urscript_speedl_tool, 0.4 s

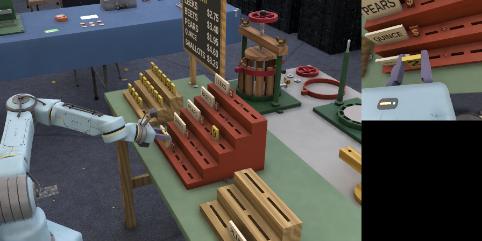R -73 791 1327, 86 37 34, 37 0 -93, 33. Base. Camera 893, -1 48 88, 100 3 0

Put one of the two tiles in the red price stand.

speedl(in_tool([-0.005, 0.208, 0.056, 0.00, -0.03, 0.00]), a=5)
rq_move(255)
set_base([0.000, 0.000, 0.000])
